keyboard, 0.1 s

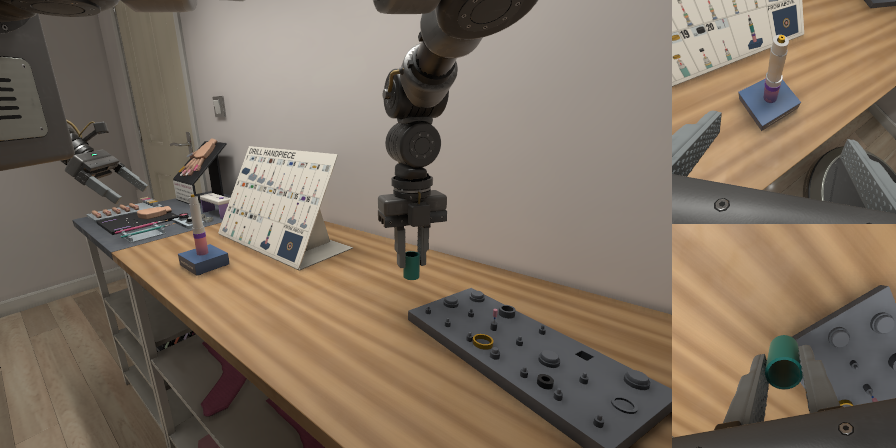R 124 281 635, 1 100 0, 99 -1 16, 28. L -507 180 883, 74 68 -1, -2 0 -100, 110. Camera 390, -2 31 95, 100 5 0

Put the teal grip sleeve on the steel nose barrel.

R> a19 r6 w11 x28
